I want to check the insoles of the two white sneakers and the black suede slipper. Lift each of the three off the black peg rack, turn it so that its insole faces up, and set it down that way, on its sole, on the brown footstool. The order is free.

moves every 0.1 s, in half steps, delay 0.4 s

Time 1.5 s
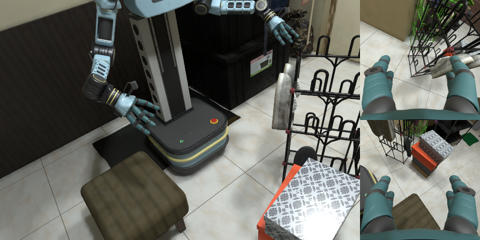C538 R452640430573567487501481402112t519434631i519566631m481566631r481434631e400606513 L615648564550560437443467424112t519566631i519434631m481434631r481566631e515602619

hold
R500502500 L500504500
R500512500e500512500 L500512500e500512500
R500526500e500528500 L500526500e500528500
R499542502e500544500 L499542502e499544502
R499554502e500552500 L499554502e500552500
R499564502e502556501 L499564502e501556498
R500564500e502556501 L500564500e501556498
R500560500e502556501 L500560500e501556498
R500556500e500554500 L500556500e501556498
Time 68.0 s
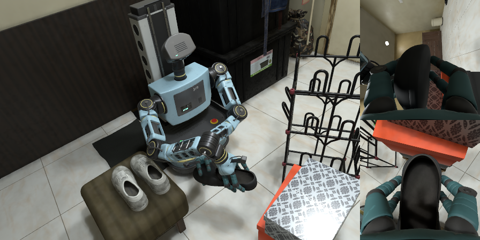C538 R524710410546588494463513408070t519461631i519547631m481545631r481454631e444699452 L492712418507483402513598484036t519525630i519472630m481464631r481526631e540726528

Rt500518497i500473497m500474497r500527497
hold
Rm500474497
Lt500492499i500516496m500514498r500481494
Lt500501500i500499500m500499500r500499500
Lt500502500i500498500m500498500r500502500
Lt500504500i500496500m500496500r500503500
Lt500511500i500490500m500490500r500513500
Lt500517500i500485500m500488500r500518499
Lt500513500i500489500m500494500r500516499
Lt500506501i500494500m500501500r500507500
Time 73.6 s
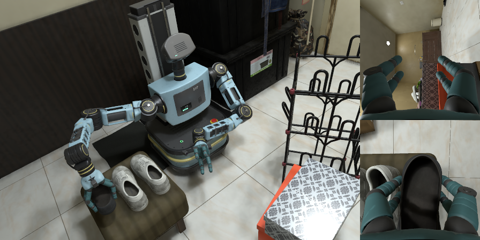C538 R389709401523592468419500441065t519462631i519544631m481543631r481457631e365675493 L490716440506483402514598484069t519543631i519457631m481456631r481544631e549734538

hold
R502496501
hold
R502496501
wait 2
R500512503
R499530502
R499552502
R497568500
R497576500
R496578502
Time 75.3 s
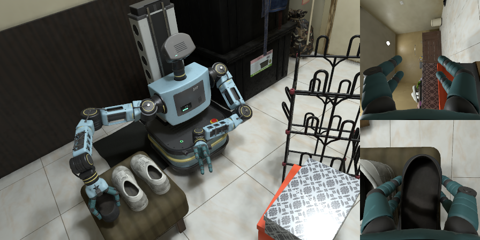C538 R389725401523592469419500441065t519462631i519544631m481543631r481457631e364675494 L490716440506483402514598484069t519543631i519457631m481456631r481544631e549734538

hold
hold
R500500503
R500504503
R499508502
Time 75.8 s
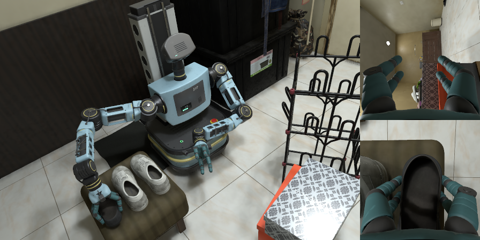C538 R388731401523592468419500441065t519462631i519544631m481543631r481457631e364676494 L491716440506483402514598484069t519543631i519457631m481456631r481544631e549734538

R500510500
R500512500
R500512500
R500512503
R500498500
hold
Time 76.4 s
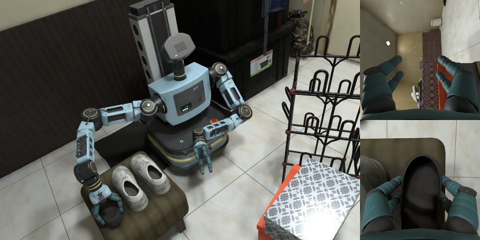C538 R388733401523592468419500441065t519462631i519544631m481543631r481457631e364676494 L490716440506483402514598484069t519543631i519457631m481456631r481544631e549734538

R500498500
hold
hold
hold
Rt500508499i500486499m500486499r500513499
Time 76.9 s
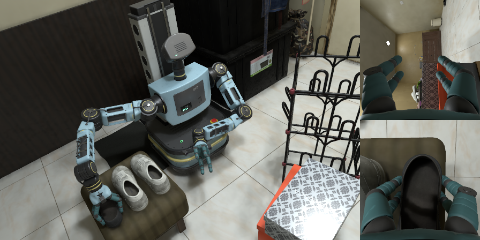C538 R388733401523592469419500441065t519462631i519544631m481543631r481457631e364676494 L490716440506483402514598484069t519543631i519457631m481456631r481544631e549734538

Rt500499500i500499500m500499500r500499500
Rt500498500i500502500m500502500r500498500
Rt500496500i500504500m500504500r500496500
Rt500487500i500510500m500511500r500490500
Rt500484500i500514500m500514500r500486500
Rt500489500i500507500m500508500r500490500
Ri500502500m500502500r500497500
Ri500498500r500502500
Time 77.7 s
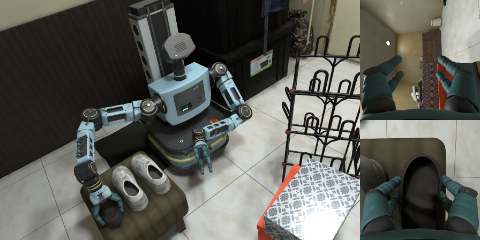C538 R388733401523592469419500441072t519459631i519547631m481546631r481454631e364676494 L490716440506483402514598484069t519543631i519457631m481456631r481544631e549734538

Rr500502500
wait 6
R500488503
R498472506498500499500
R494450508
R492430511
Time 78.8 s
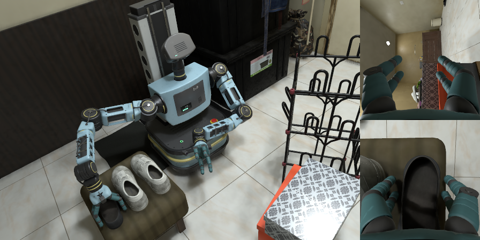C538 R388733401523592469419500441093t519445631i519555631m481555632r481445631e364676494 L490716440506483402514598484069t519543631i519457631m481456631r481544631e549734538

R491416513
R491408516
R490406515
R490404515
R490404515
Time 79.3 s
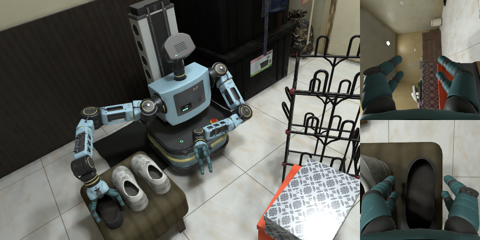C538 R388725402523592468419500441093t519445631i519555631m481555632r481445631e364675496 L490716440506483402514598484069t519543631i519457631m481456631r481544631e549734538

R493406514
R493414514
R495428511
R494448508
hold
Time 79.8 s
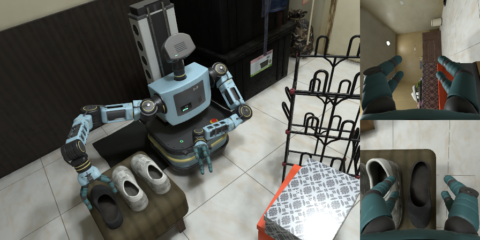C538 R385706405523592468419500441093t519445631i519555631m481555632r481445631e364673497 L491716440506483402514598484069t519543631i519457631m481456631r481544631e549734538

hold
hold
hold
hold
hold
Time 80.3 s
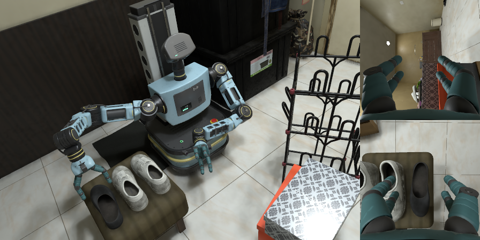C538 R384694407523592468419500441093t519445631i519555631m481555632r481445631e365671495 L490716440506483402514598484069t519543631i519457631m481456631r481544631e549734538

hold
hold
hold
hold
hold
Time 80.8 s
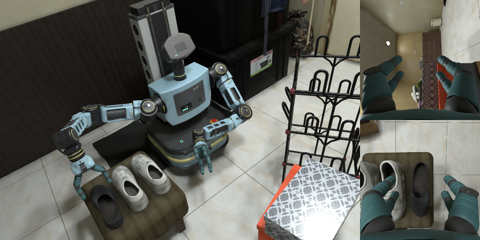C538 R384694407523592468419500441093t519445631i519555631m481555632r481445631e365671495 L490716440506483402514598484069t519543631i519457631m481456631r481544631e549734538

hold
hold
hold
hold
hold
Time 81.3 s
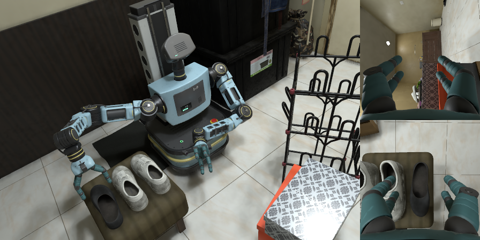C538 R384694407523592468419500441093t519445631i519555631m481555632r481445631e365671495 L491716440506483402514598484069t519543631i519457631m481456631r481544631e549734538

done
